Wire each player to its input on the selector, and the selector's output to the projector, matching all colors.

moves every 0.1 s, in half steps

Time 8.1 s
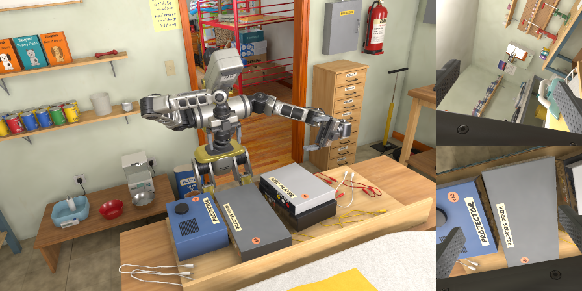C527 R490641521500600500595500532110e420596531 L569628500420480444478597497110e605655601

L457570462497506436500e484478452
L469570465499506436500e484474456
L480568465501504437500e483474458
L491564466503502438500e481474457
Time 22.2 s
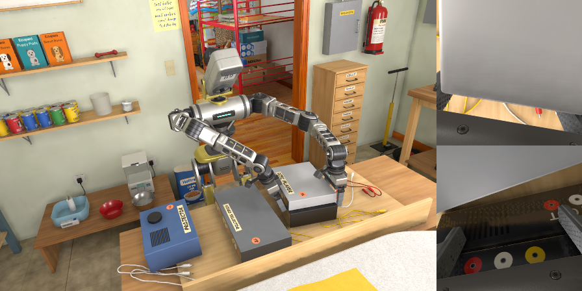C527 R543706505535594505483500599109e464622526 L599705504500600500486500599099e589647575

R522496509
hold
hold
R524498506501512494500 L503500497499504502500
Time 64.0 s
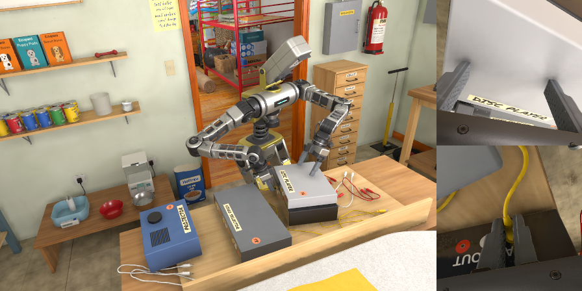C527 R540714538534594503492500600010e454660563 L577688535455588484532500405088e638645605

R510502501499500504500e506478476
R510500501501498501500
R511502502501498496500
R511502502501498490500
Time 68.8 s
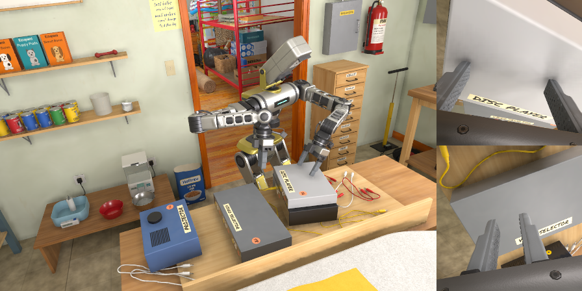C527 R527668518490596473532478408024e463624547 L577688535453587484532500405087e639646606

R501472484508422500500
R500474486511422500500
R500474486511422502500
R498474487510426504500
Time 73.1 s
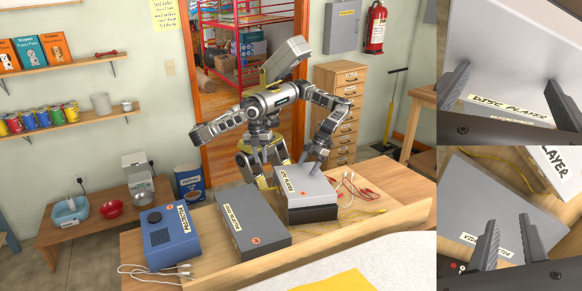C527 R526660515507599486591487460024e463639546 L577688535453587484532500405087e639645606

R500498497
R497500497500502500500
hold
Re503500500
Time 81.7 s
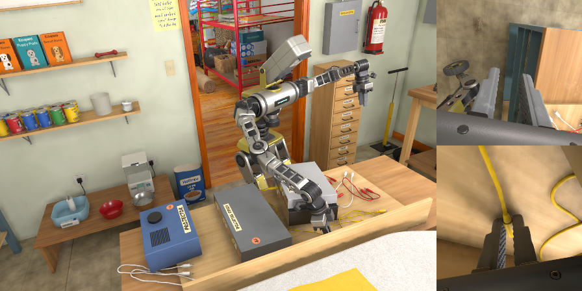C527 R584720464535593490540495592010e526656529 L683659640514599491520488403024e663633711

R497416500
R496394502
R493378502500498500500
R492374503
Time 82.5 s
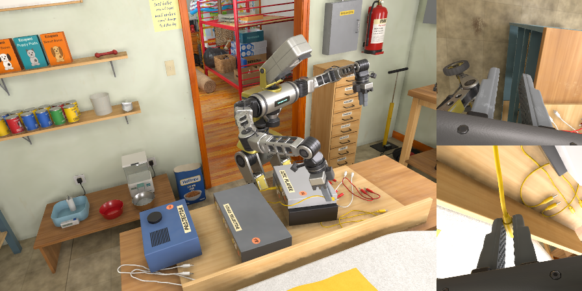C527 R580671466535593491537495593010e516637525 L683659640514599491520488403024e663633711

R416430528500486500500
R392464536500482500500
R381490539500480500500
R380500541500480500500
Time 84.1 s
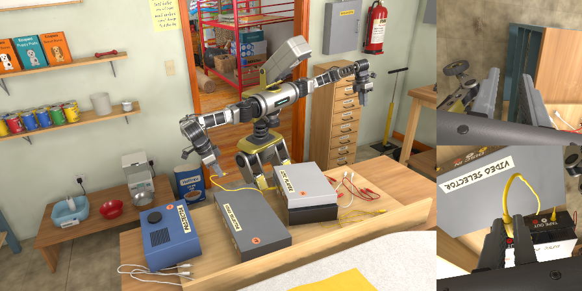C527 R481662499536593507482499598010e450633563 L683659640514599491520488403024e663634710

R403550533499484501500
R424584525499488501500e481502537
R454610514500492500500e488508527
R478622506e493508516
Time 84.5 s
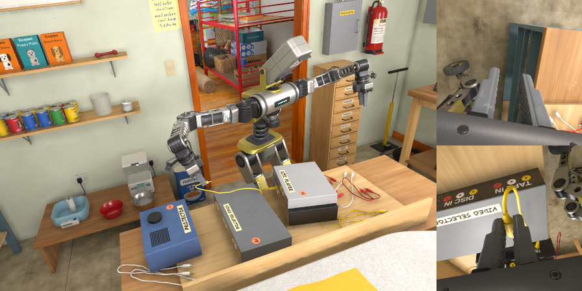C527 R465674505535593510473500596010e446633571 L683659641514599491520488403024e663634710

R489626503499498501500e499508499
R492620503e503508491
R492596503e504508487
R493566502e504508487
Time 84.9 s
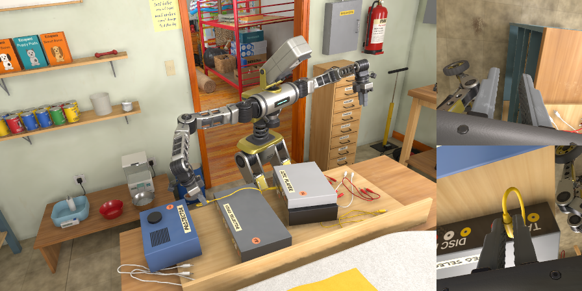C527 R462702506535593510472500596010e446634570 L683659640514599491520488403024e663634710

R496534502
hold
hold
hold
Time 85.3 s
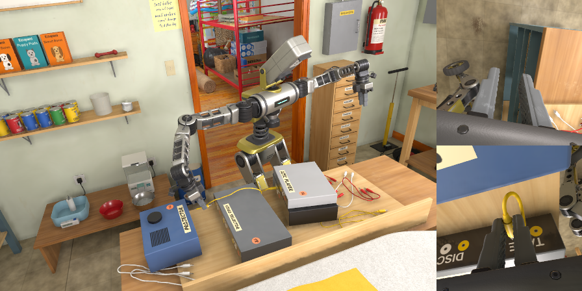C527 R462707506535593510472500596010e446635569 L683659640514599491520488403024e663634710

R501500499500498500500
L499500499
R506500497 L500500497 B500500497
R507500496 L500500494500502500500 B500500494
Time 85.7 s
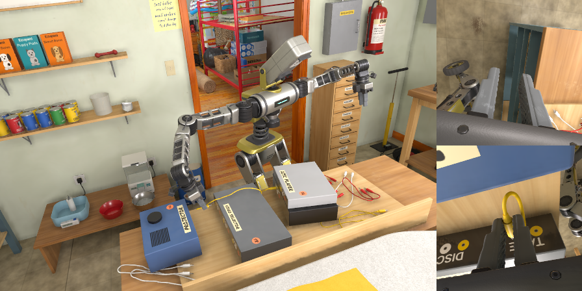C527 R462707506535593510472500596010e446635569 L683659640514599491520488403024e664634710

R507500496500498500500 L501500490 B500500492
R510500493 L500500489500502500500 B500500490
R514500491500496500500 L498500490 B500500487
R518500489 L498500490499502499500 B500500485
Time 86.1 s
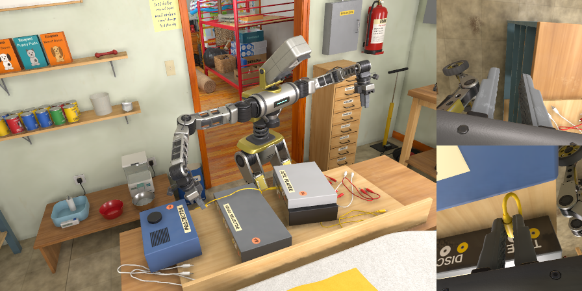C527 R460707507535593510473500596010e445635571 L682659634513599490515488402024e667634705

R522500487500496500500 L501500490 B500500484
R527500484500494500500 L499500492500504500500 B500500482
R531500479500494500500 L499500492 B500500480
R532500477500494500500 L498500493 B500500479
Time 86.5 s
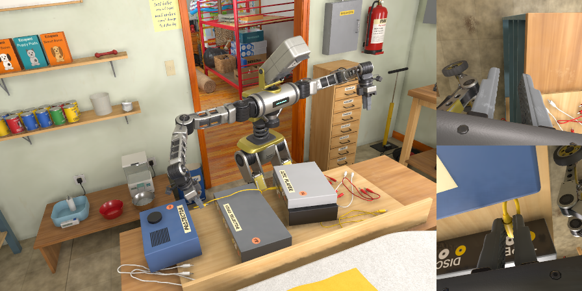C527 R458707508535593509474500597010e443635572 L681659625513599489508488401024e670634697

R536500477500492500500 L499498494 B500500478
R538500476500492500500 L499500494500502500500 B500500477
R539500474500492500500 L501500496 B500500476
R542500471500492500500 L500500497 B500500476
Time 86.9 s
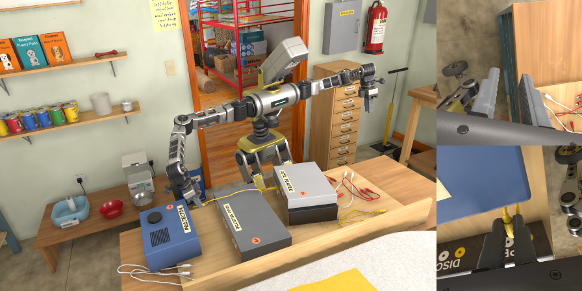C527 R457707509535593509475500597010e441636574 L680659616512599488501488401024e674634688

R545498470500490500500 B500500476
R544500469500490500500 B500501476
R544500471500490500500 B500501476
R544500470500492500500 B500500477
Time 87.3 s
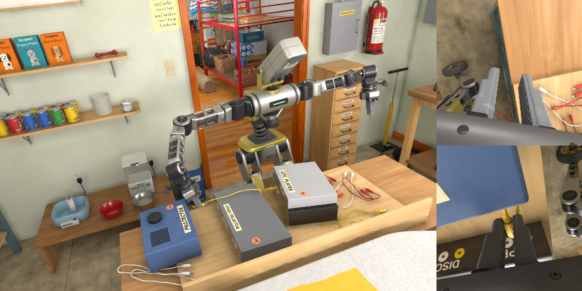C527 R457707509535593509475500597010e440637574 L677659606511599487493488401024e677634679

R543500470500492500500 B500499478
R542500471500490500500 L499500502 B500500479
R539500473500490500500 L501500503 B500500480
R540498476500492500500 L503500506500498500500 B500500482
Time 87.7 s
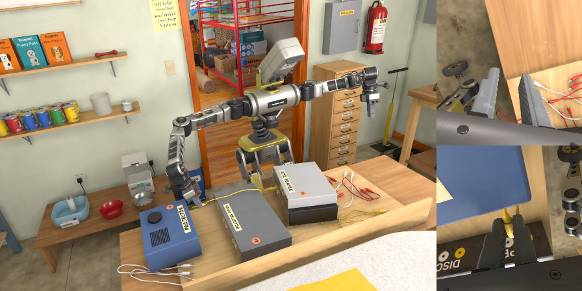C527 R457707509535593509475500597010e439639574 L674659598510599486487488402024e679634671

R538500474500492500500 L504500506 B500500484
R535500475498494499500 L501500507500498500500 B500500486
R532500480498494499500 L503500508 B500500488
R527500484500494500500 L503500508500498500500 B500500490
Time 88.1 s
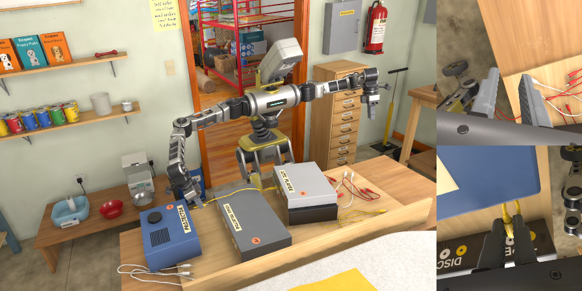C527 R458707508535593509474500597010e439640573 L673659594510599486484488402024e680634667

R524500485500494500500 L503500508 B500500492
R519500487 L503500508500498500500 B500500494
R516500489500498500500 L503500508500498500500 B500500496
R512500492500498500500 L503500508500498500500
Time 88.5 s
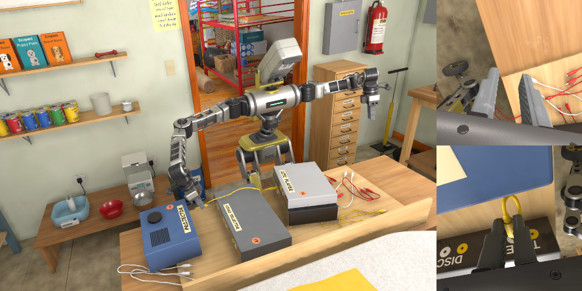C527 R460707507535593510473500596010e440640572 L673659593510599486484488402024e680634666

R511500494e505494487 L503500508500498500500
R509500495500498500500 L503500508
L502500505
hold
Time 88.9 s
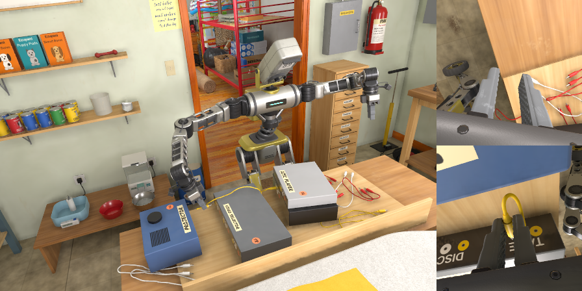C527 R462707506535593510472500596010e441639571 L673659595510599486485488402024e679634667

R500500500
hold
hold
R486492518 L478504491501498503500
R468484539 L453510478501496507500
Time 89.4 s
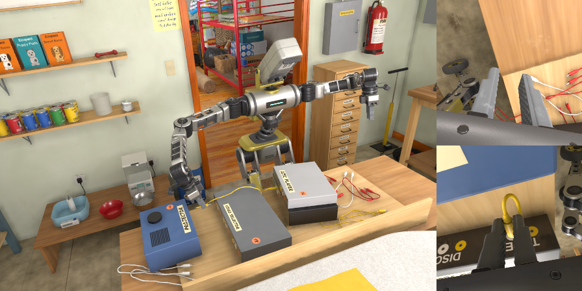C527 R460706508535593510472500596010e440639572 L670660593509599487486488402024e679634666

R446472562 L422518465503494512500
R433466582 L398524454505492515500
R424464592 L384526446504490517500
R423464593 L382524446503490519500
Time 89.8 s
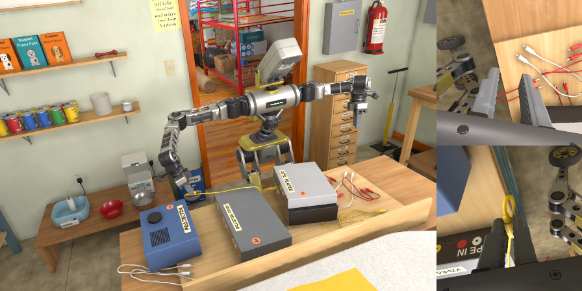C527 R445699525535593510472501596010e431637589 L649665583499599490493490401024e681634652

R423462593502498501500 L382522446503490519500e494498406
R430466583 L380520445503490519500e485498398
R468486539 L380516445503490519500e479500400
R510506487 L381516443503490519500
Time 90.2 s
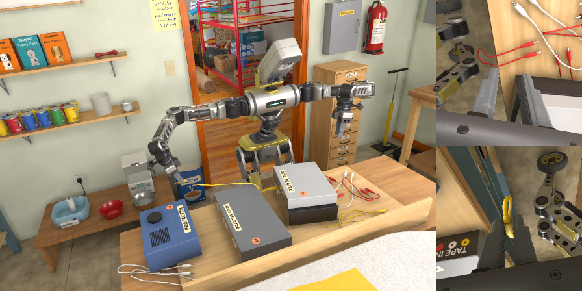C527 R435694538535593510471500596010e428636604 L623669572486599492502492400024e678634630

R539518454 L382516441500490520500
R548524442 L381514443500490520500
R549524440 L380514445500490520500
R550524439 L381514443500490520500
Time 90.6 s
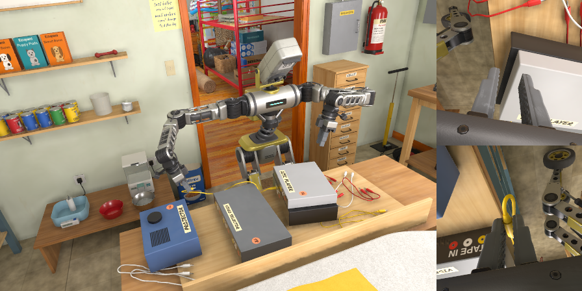C527 R444698528534593511471499596010e430636593 L601671561475596492509494401024e669636609

R550526439 L382514441500490520500
R552524439 L382512441498490519500e432510425
R551524441e530506439 L382512439498490519500e433510432
R549522440 L382512439498490519500
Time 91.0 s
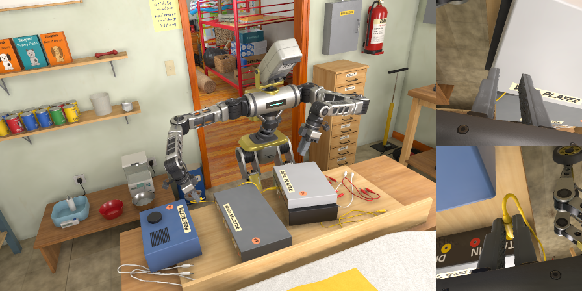C527 R456703513534593511471499596010e436639580 L572675548461592490517497402024e654639593

R544520447 L382514439497490518500
R535520458 L383520442497490518540
R519510476 L383524442496492520540
L386532441496492520540
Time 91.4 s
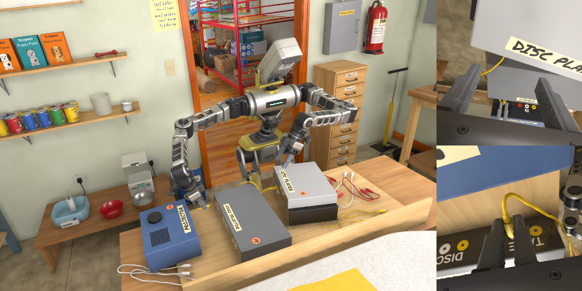C527 R462707506534593511471500596010e442640570 L547679536450585487524499403076e636643582

L391540440495490517523
L392544441495490517500
L394546442495492517500
L403548446496492516500
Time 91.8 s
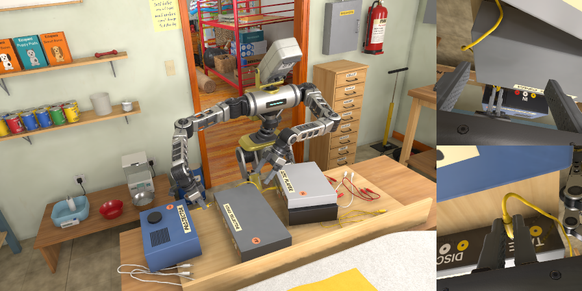C527 R462707506534593510471500596010e442640571 L523689524441578482530500405088e616650578

L432554460495494511500
L463558475495496507500
L488552486
L499544493
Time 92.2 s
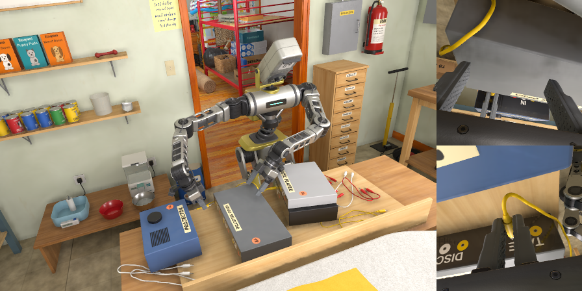C527 R462707506534593511471500596010e442640571 L515700520438575479532500405088e604657579

L502534496
L503526499
L503522499
hold
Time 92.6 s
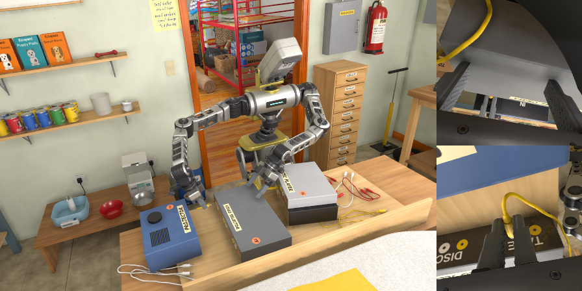C527 R462706506534593510471500596010e442639570 L515701520437574478532500405087e604659579

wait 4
R499502497
R498502495
hold
hold
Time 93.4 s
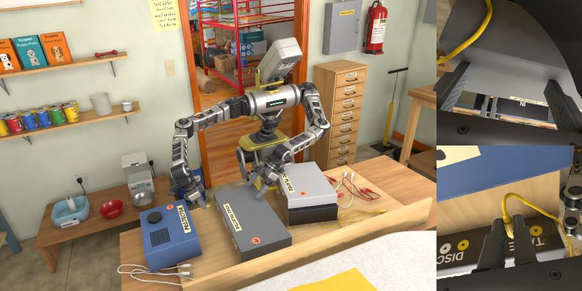C527 R462707506534593510471500596010e442640570 L515701520436574478532500405087e604659579

hold
R501510518
R503520538
R504528543500500500500
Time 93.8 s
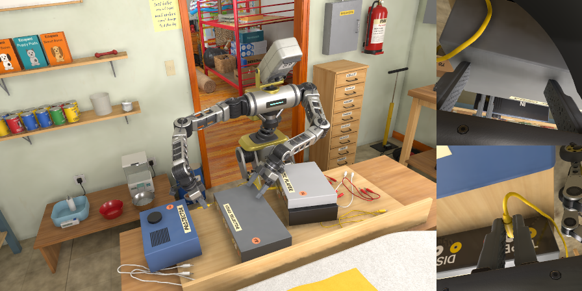C527 R462708510534593510471500596010e439640574 L515701520436574478532500405087e604659579

R507530534
R511524520
R513512510
R516504504
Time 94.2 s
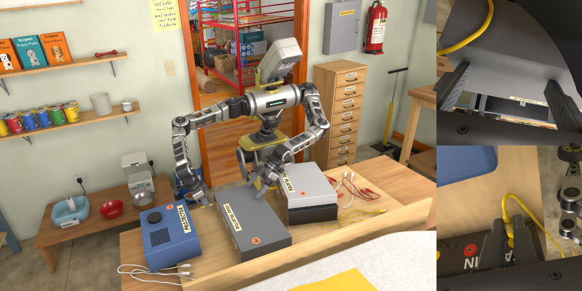C527 R465713515534593510471500596010e437640577 L515701520436574478532500405087e604659579

R514502504
R508502501
hold
hold
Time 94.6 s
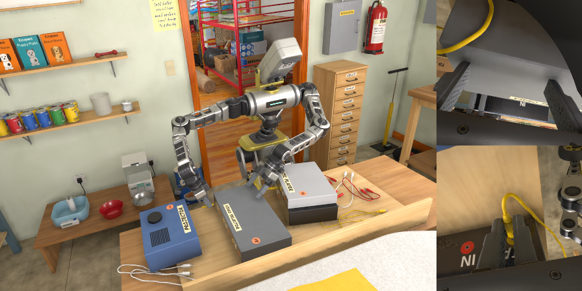C527 R466713515534594510471500596010e437640578 L515701520437574479532500405087e604659579

R512502503 L500524500
R524502506 L499524502
R531502509 L495526502
R533502510 L491528505
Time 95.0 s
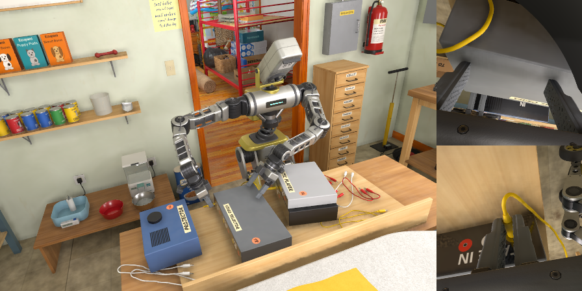C527 R468713516532594508473501596010e436639578 L515701520437574479532500405087e604659579

R531502509 L490528504
hold
R524502506
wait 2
R518502503 L491528505
R510502502 L494528504
